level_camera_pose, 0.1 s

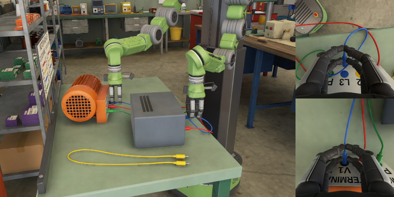R -158 505 1233, 0 100 0, 7 0 -100, 0, tips 18 -6 147, 18 8 147, -18 10 146, -18 -12 146. L 192 506 1063, 0 100 0, 10 0 -100, 0, tips 18 2 147, 18 -7 148, -18 -11 146, -18 10 145. Base. Camera 558, 0 37 93, 100 1 0
R460626558500600500507500400000t500500500i500500500m500500500r500500500 L548627516500600500510500400000t500500500i500500500m500500500r500500500 B500500500

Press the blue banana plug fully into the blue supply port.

Rt500530480i500457468m500460472r500540472 L549627516500600500510500400000t500466475i500548460m500543467r500457468
